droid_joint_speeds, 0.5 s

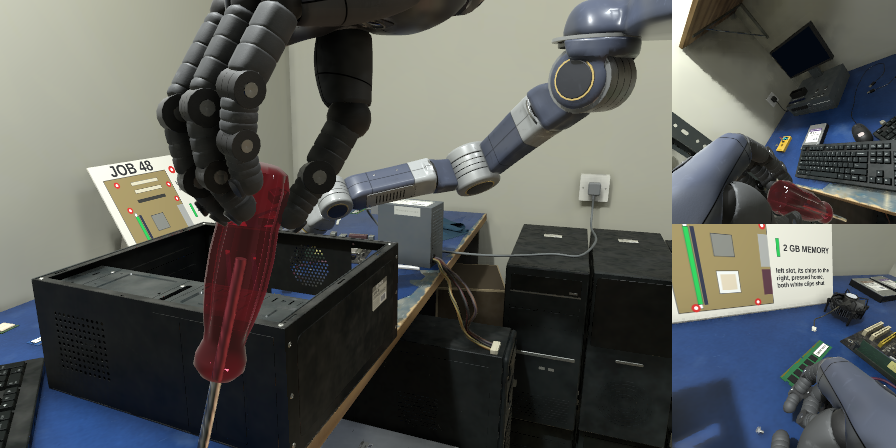R joints 48 56 -84 64 16 -57 106, 652 -369 37, 39 18 -90, 41 -91 0, 9, tips 17 30 106, 18 64 108, 7 43 74, -10 40 66, -21 39 59. L joints 93 101 -75 109 66 -65 50, 475 456 363, 23 15 -96, -87 -42 -27, 22, tips 14 -30 124, 20 -69 125, 3 -66 125, -13 -62 121, -28 -65 109. Torso joints 669. Base. Camera 416 705 411, 9 -97 -24, -100 -9 -2

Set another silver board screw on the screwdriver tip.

[-0.18, -0.01, 0.00, -0.27, -0.03, 0.12, 0.11, 0.92, 0.000, 0.000, 0.000, 0.000, 0.000, 0.000, 0.000, 0.000, 0.000, 0.000, 0.000, 0.000, 0.000, 0.000, 0.000, 0.00, 0.00, 0.00, 0.00, 0.00, 0.00, 0.00, 0.92, 0.000, 0.000, 0.000, 0.000, 0.000, 0.000, 0.000, 0.000, 0.000, 0.000, 0.000, 0.000, 0.000, 0.000, 0.000, -0.001, 0.000, 0.000, 0.000]
